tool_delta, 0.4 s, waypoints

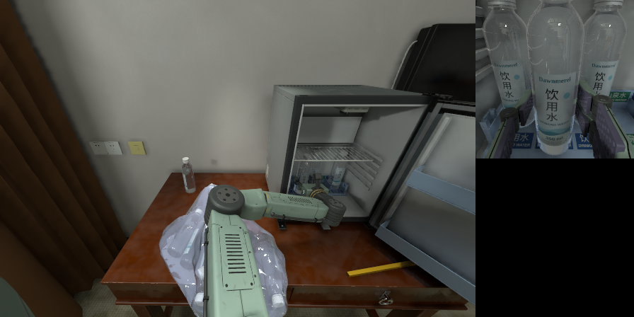R 304 459 638, -1 18 98, 100 0 1, 53. Base. Camera 592, 0 48 88, 100 0 0

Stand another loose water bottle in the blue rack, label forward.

R499500508500500500493 B500500500
